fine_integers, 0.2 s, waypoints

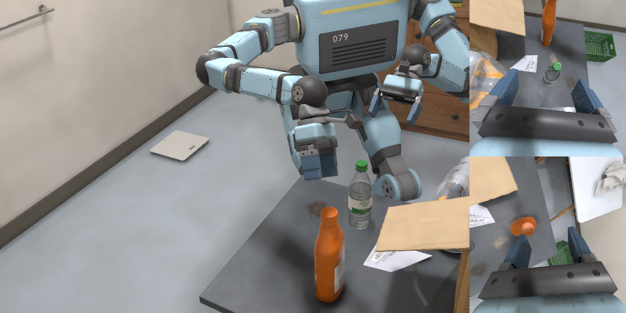R 842 -403 361, 57 -7 -82, 57 -68 46, 66. L 617 -123 327, 50 -60 -62, -77 -64 0, 94. Camera 1666 -702 979, -83 12 -54, 21 97 -11
84232,-40262,36080,25252,10591,7493,6568,61744,-12349,32708,22939,-10837,11142,9400

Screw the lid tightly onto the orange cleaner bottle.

done
